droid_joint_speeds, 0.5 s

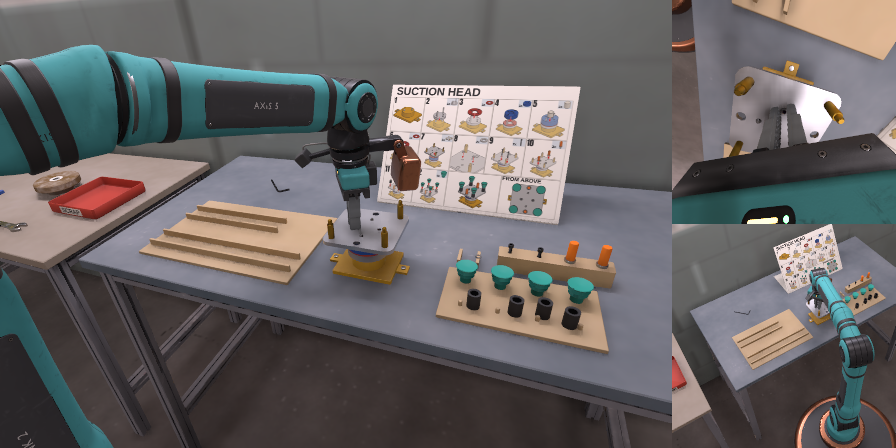R joints 6 -3 107 0 76 41, 613 -63 921, 0 0 -100, 73 68 0, 10. Camera 60 -453 1315, 68 53 -51, 58 -81 -8

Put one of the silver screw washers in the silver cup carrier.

[0.00, 0.00, -0.04, 0.00, 0.04, 0.02, 0.76]
